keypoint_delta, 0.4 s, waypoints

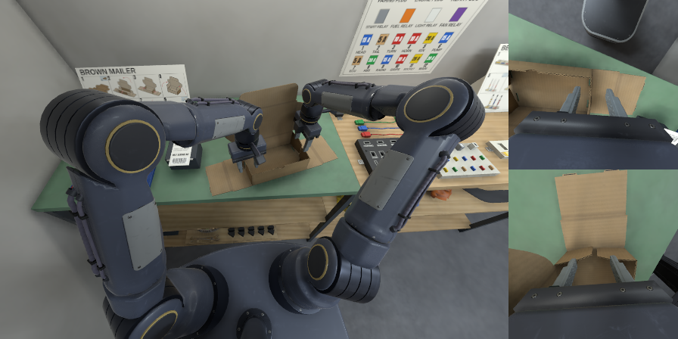R 189 568 514, 0 100 2, 34 2 -94, 63. L -21 545 380, 0 100 0, -94 1 -34, 48. Base. Head -9 56. Camera 652, 0 83 56, 100 0 0

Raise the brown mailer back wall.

R500508502498502500502499492 L400510490545500516455500484 B500500500 E499500
